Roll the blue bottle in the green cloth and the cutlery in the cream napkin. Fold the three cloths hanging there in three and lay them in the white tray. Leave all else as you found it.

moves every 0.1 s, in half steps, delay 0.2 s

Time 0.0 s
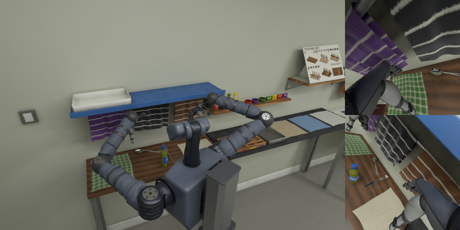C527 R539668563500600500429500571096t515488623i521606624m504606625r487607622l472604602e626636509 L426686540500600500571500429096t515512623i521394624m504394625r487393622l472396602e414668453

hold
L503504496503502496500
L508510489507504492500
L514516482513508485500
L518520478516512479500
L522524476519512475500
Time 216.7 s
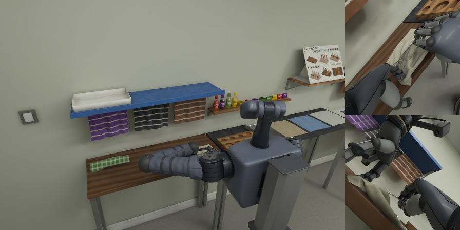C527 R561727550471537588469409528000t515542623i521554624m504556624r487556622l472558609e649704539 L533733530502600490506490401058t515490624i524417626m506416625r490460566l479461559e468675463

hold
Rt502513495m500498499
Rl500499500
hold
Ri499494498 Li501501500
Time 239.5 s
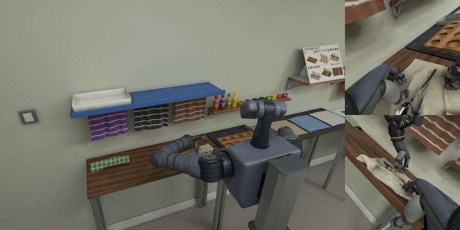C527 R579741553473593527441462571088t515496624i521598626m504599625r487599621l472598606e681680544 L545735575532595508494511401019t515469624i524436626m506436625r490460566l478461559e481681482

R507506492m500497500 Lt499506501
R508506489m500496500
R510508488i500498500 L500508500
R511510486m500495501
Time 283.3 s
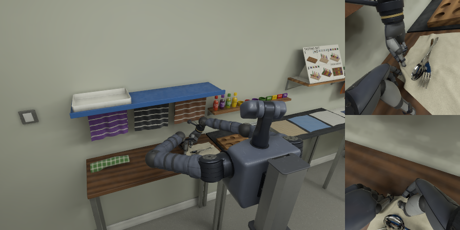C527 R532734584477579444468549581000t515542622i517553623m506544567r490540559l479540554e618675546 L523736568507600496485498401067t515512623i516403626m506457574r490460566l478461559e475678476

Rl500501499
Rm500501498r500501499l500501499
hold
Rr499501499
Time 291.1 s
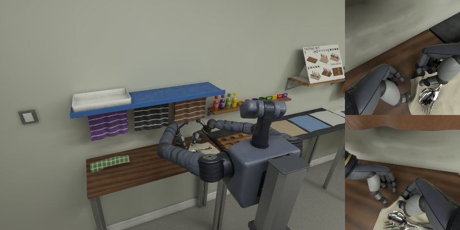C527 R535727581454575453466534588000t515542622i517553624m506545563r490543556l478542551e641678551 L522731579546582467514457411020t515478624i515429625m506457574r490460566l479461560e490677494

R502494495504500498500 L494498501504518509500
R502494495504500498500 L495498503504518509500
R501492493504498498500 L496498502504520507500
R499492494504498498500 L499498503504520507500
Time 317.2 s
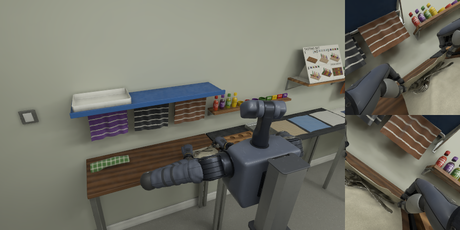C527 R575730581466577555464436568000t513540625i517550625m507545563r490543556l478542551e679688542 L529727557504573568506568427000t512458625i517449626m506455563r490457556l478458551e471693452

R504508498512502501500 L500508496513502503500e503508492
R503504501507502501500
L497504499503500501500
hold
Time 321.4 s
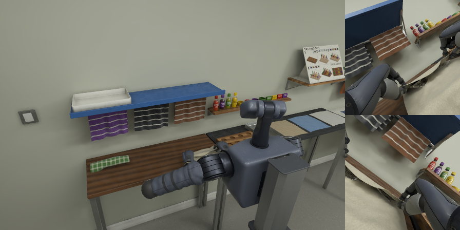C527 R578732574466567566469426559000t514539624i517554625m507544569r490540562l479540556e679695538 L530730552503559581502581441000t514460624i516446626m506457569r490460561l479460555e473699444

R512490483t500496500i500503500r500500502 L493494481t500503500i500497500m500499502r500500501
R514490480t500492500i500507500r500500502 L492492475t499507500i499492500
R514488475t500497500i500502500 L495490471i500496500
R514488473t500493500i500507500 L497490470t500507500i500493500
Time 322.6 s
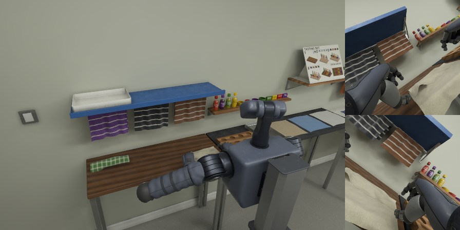C527 R584725561466567566468426559028t515517624i515577625m507543574r490540566l479539559e685694536 L530725538503559581502581441030t515484624i515423625m506456574r490460566l478461559e469694434

hold
Rt500498500i500501500 Lt500501500
R502500495497500499500 L504500496503498501500
R505500491495500498500t500497500i500503500 L510502488505496502500t500502500i500498500
R507500488489500496500 L516502483507496501500
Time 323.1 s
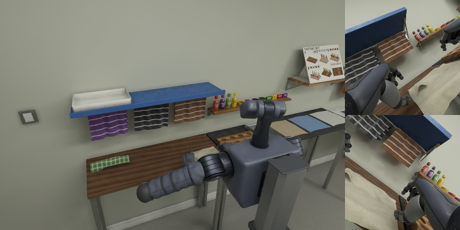C527 R584725560466567566468426559030t515516624i515578625m507543574r490540566l479539559e685695536 L530725537503559581502581441031t515485624i515422625m506456574r490460566l478461559e469694434

R508500485486500494500t501496500i500504500 L519502480510496502500t501502500i500498500
R508500485486500494500 L521504479512496501500
R507500488486500494500t500496500i500503500 L521506479512494501500t500502500i500498500e513520503
R506500490486500494500t500496500i500504500 L519506480512494501500e513522505
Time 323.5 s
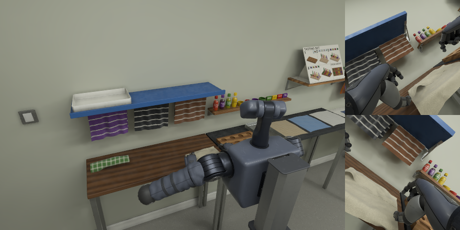C527 R585726557468573561466431565035t515512624i515582625m507543574r490540566l479539559e686694535 L533725534500554584502584446034t515487624i515420625m506456574r490460566l478461559e471697433

R505502491486498494500 L519506480513494503500t500503500i500497500
R505506491486498494500t500496500i500505500 L519510480513494503500t500502500
R504508494486500494500i500503500 L519512480514496502500t500503500i500497500
R503510496486500494500t500495500i500504500 L518514482515496504500
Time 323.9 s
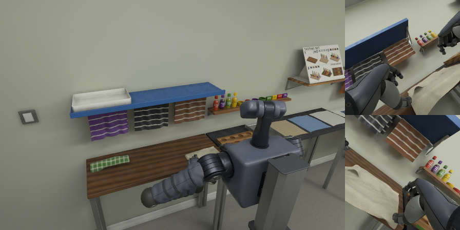C527 R587726555471579553464439571041t515508624i515586625m507543574r490540566l479539559e687692536 L536726530497547588504588453036t515488624i515418625m506456574r490460566l479461559e475703433

R503512496487498495500i500503500e502488504 L516518483515494504500t500502500i500498500
R504516498487498495500t500495500i500505500e500486504 L515522486514494502500
R502518499486500494500 L515524486516496501500t500501500
R501520502488500495500t500496500i500504500 L513526489517496503500t500501500
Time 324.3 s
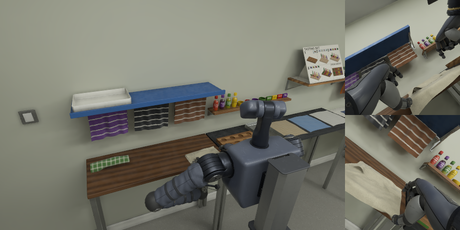C527 R588729553474587543460450577049t515503624i515591626m507543574r490540566l479539559e687690537 L541729526492536593503593464041t515491624i515415625m506456574r490460566l479461559e479709433

R499522503491500495500t500497500i500503500 L508528494515496504500
R498526505494500496500 L507528496513498503500
R498524505494500496500t500498500 L508528498512498501500
R499526503t500499500 L504528500509498500500
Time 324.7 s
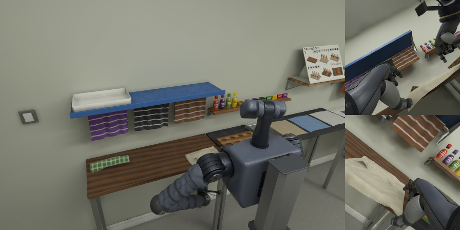C527 R588733553478591535458459581056t515498624i515596625m507543574r490540566l479539559e687689537 L543734523488524596503597476043t515492624i515414625m506456574r490460566l479461559e485715434

R498526501497500499500 L501524502505500502500
R500520500 L500516504503500501500
R500512500 L498510505
R500506500 L497506504
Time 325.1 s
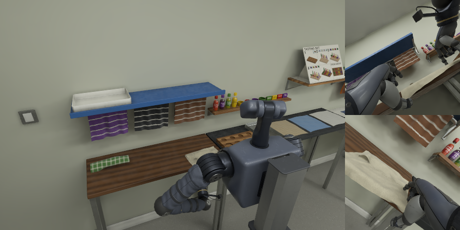C527 R588739554480592532458462582058t515497624i515597626m507543574r490540566l479539559e686691537 L544740523487517598502599483043t515493624i515414625m506456574r490460566l479461559e489719436

R500502500
hold
hold
hold
hold
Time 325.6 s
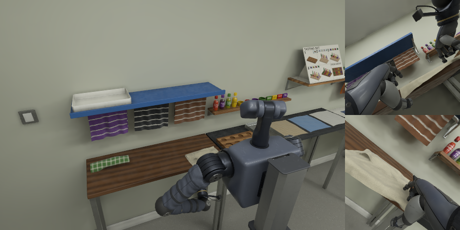C527 R588741554479592532458462582059t515497624i515597625m507543574r490540566l479539559e686692536 L544741524487517598502599483043t515493624i515414625m506456574r490460566l479461559e490719436

R501502502
Ri500499500
hold
hold
R500502500
hold
R500504500i500498500
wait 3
R501502497i500497501
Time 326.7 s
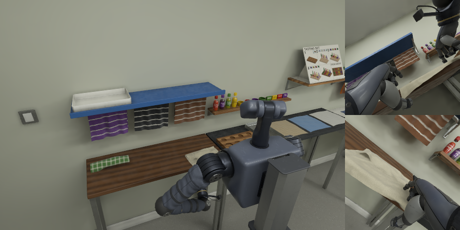C527 R588741554479592532458462582059t515497624i515598625m507543574r490540566l479539559e686692536 L544741524487517598502599483043t515493624i515414625m506456574r490460566l479461559e490719436

R503504496
R502504495
R503504492i500495501
R503504492
R505506491i500494502
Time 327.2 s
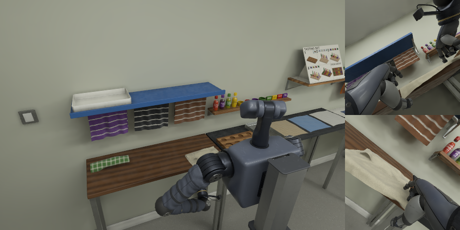C527 R588741553479592533458462582060t515497624i515600625m507543574r490540566l479539559e687692536 L544741524487517598502599483043t515493624i515414625m506456574r490460566l479461559e490719436

R504506489i500493502
R504508489i500491502
R503508492
R503508492i501489502
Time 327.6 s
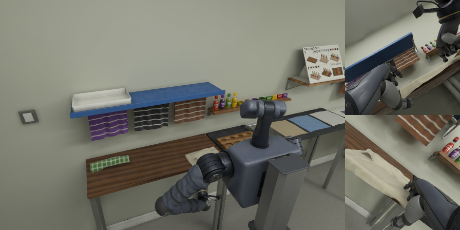C527 R589741551479592533458461582061t515497624i514601625m507543574r490540566l479539559e687693535 L544741524487517598502599483043t515493624i515414625m506456574r490460566l479461559e490719436

R504508494i501488502
Ri501488502
R503508496i501487502
Ri501487502
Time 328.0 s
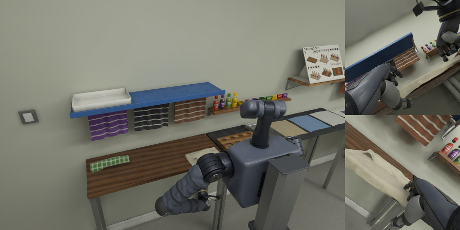C527 R589741550479592533458461582060t515497624i515600625m507543574r490540566l479539559e687693535 L544741524487517598502599483043t515493624i515414625m506456574r490460566l479461559e490719436

Ri501487502
Ri501487502
hold
Ri501487502
R503510496i501486502
R504510494
R505510491
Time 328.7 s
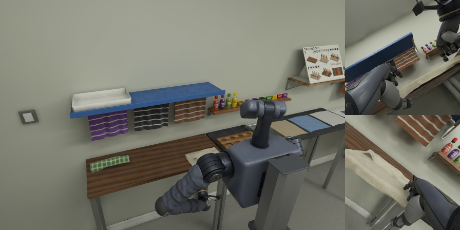C527 R589741550479592534458460582059t515497624i515598625m507543574r490540566l479539559e687693535 L544741524487517598502599483043t515493624i515414625m506456574r490460566l479461559e490719436

R505510488
R504510489i502485502
R505512491
hold
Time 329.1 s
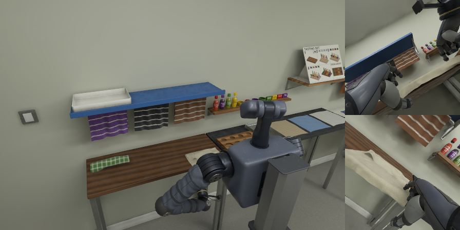C527 R589741549479592534458460582059t515497624i515598625m507543574r490540566l479539559e688694534 L544741524487517598502599483043t515493624i515414625m506456574r490460566l479461559e490719436

R504510494
hold
Ri500485502
hold
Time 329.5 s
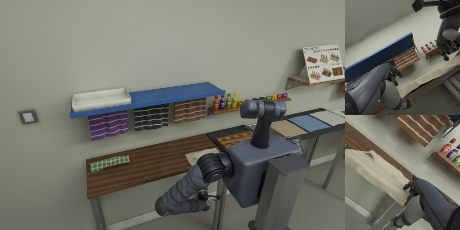C527 R590741548478592534458460582059t515497624i516597625m507543574r490540566l479539559e688694534 L544741524487517598502599483043t515493624i515414625m506456574r490460566l479461559e490719436

hold
R504500498499498498500t500501500i500485502
R504490498502496499500t500502500i500491501
R504490496508496503500t500507501m500500499r500500499
R504492494515496508500t500512501i500495500m500500497r500500497l500500498
R504496489521496512500t500501500i500506499m499500500r501500500l500499500
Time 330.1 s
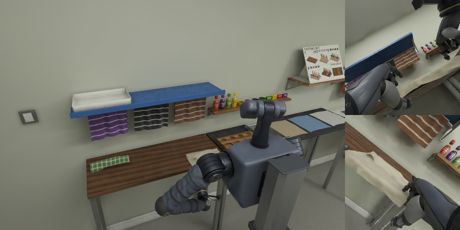C527 R590740548478591534457459581055t515497624i515591626m507543574r490540566l479539559e689694534 L544741524487517598502599483043t515493624i515414625m506456574r490460566l479461559e490719436

R505500487524498513500i500505499m500500501r500500501
R505502487523498515500t500495499i500506499m500500502
R505504487523496515500t500499500i500501500e506514486
R505504488524498513500t500505500i500495500m500500499r500500499l500501500
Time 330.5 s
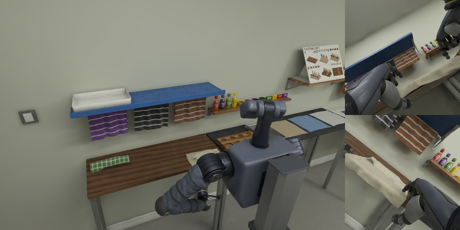C527 R591739546471583547459445572049t515503625i515591626m506543574r490540565l479539559e691697530 L544741524487517598502599483043t515493624i515414625m506456574r490460566l479461559e490719436

R504504489524498513500t500502500i500498500m499500500r500500501
R503504492524498513500t500507500i500494500m500500499r500500499
R504506494522498514500t499500500i500501500m500500501r500500501
R502506495523496515500t500499500
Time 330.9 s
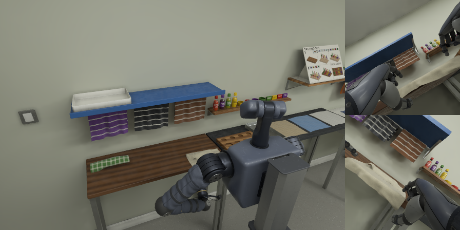C527 R591739544462570560464429560047t515504625i515589626m506544574r490540566l478539559e692700527 L544741524487517598502599483043t515493624i515414625m506456574r490460566l479461559e490720436

R502506495523496515500t500498500i500502500
R502506495523498515500
R503508496523498515500t500499500i500501500e485516496
R503510496522496514500t500505500i500495500m500500499r500500499
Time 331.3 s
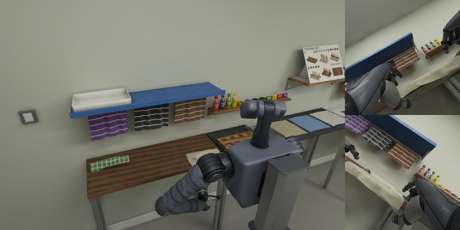C527 R592740543454556569470417547047t515505625i515589626m506543575r490540566l478539559e692704524 L544741524487517598502599483043t515493624i515414625m506456574r490460566l479461559e490720436

R502508499522496514500t500502500i500498500
R501510497523498515500t500508500i500492500
R501510497521498516500t500499500i500501500
R502508499517498512500m500500501
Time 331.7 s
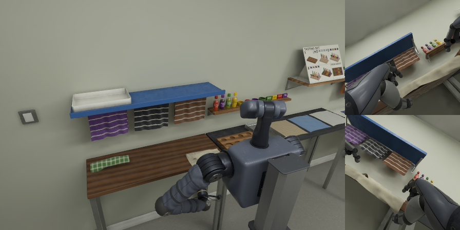C527 R592741543447536577480407529043t515507625i515586626m506544574r490540566l478539559e689708523 L544741524487517598502599483043t515493624i515414625m506456574r490460566l479461559e490719436

R500504500510498506500t500497500
R500502500
R499500498501500502500r500500501
hold
